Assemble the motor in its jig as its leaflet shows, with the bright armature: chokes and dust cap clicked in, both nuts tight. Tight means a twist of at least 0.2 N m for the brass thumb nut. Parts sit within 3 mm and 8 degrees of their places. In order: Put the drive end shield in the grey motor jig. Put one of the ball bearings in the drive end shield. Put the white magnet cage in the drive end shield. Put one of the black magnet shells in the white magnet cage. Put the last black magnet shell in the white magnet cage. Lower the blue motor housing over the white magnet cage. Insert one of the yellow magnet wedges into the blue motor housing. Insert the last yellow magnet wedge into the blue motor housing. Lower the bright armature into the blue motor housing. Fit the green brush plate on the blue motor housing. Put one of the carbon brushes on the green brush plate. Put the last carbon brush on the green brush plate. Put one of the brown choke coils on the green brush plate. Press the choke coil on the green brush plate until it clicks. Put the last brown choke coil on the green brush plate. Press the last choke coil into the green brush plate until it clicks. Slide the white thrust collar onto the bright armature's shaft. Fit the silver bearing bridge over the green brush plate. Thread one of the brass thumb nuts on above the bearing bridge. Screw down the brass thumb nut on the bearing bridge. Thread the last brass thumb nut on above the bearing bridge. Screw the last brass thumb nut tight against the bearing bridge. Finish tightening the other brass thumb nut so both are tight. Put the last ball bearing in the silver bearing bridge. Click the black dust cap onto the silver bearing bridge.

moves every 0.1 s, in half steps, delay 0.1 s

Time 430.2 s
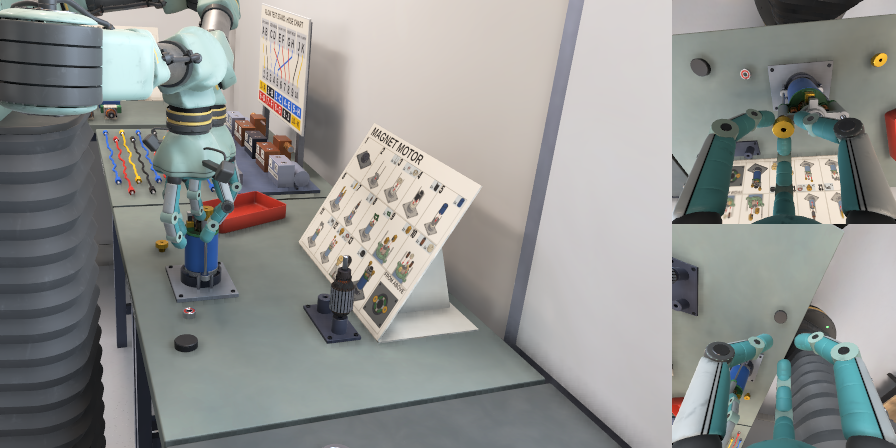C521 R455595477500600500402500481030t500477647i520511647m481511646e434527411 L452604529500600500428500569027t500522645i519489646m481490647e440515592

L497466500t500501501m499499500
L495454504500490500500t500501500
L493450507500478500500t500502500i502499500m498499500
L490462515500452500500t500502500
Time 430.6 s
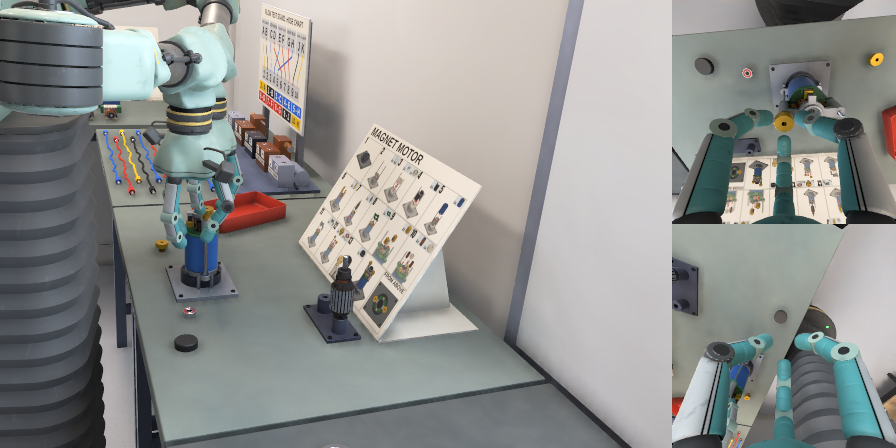C521 R455595477500600500402500481030t500477647i520511647m481511646e434527411 L452600529500600500427500569030t500523646i520489646m480489647e439512592

L483478520500428500500
L480490525500406500500
L479496529500394500500
L478498531500390500500
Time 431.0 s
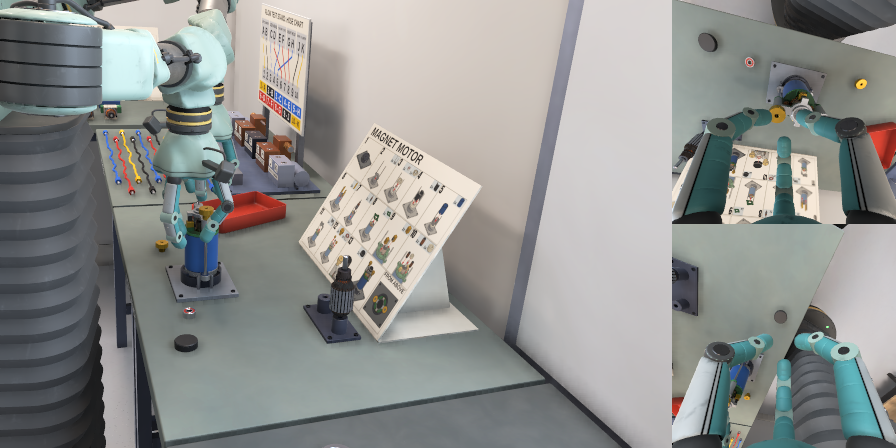C521 R455595477500600500402500481030t500477647i520511647m481511646e434527411 L451596532500600500408500540034t500525647i521488646m478488647e438509596

L477498530500388500500
L477498530501386498500
L477498530501386498500
L475498532500384500500
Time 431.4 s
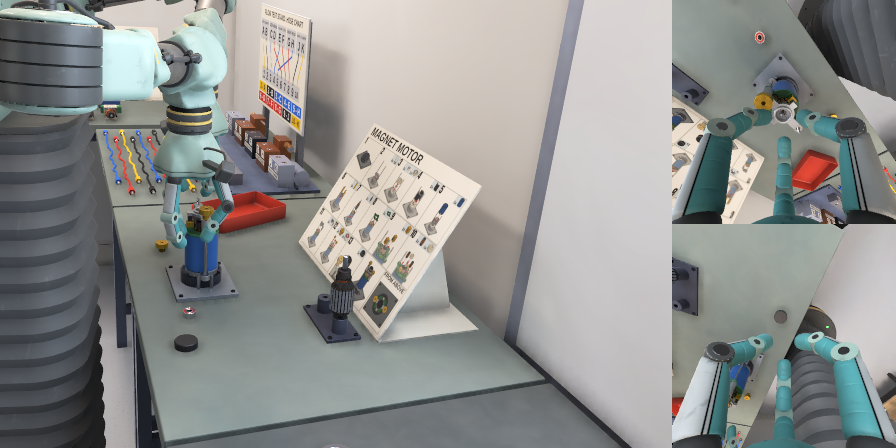C521 R455595477500600500402500481030t500477647i520511647m481511646e434527411 L448596536500600500402500479034t500525647i521488647m478488647e437511601

L478498531500386500500
L477498533500386500500
L478498531500386500500
L477496530500386500500
